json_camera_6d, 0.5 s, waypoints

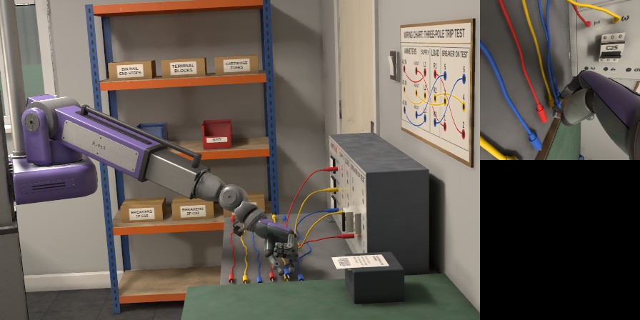R 113 274 1625, 11 84 -53, 99 -4 14, 0, tips 15 37 122, 16 61 122, 7 33 77, -8 29 70, -17 31 62. Base. Camera 1391, -5 -98 -18
{"arm": {"position": [0.113, 0.274, 1.625], "rotation": [-0.093, 0.537, 0.838, 0.990, -0.040, 0.136], "gripper": 0.000, "thumb": [0.015, 0.037, 0.122], "index": [0.016, 0.061, 0.122], "middle": [0.007, 0.033, 0.077], "ring": [-0.008, 0.029, 0.070], "little": [-0.017, 0.031, 0.062]}, "base": [0.000, 0.000, 0.000]}

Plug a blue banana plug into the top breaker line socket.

{"arm": {"position": [0.128, 0.211, 1.650], "rotation": [-0.369, 0.572, 0.733, 0.873, -0.057, 0.484], "gripper": 0.000, "thumb": [0.016, 0.048, 0.118], "index": [0.017, 0.051, 0.120], "middle": [0.007, 0.033, 0.072], "ring": [-0.008, 0.029, 0.065], "little": [-0.016, 0.031, 0.059]}, "base": [0.000, 0.000, 0.000]}
